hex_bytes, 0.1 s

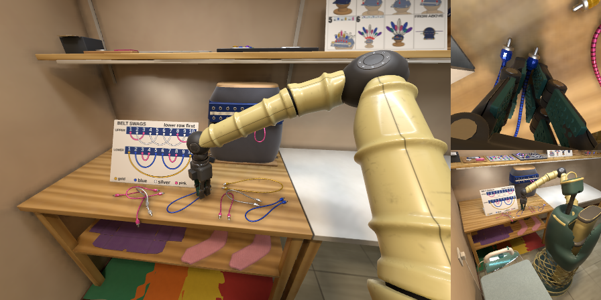R -95 470 501, 0 100 0, 64 0 -77, 11. Head -9 28. Camera 1290, 0 47 88, 100 0 0

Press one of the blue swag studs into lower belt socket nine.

7FC80A75F8208137F2FFF800800
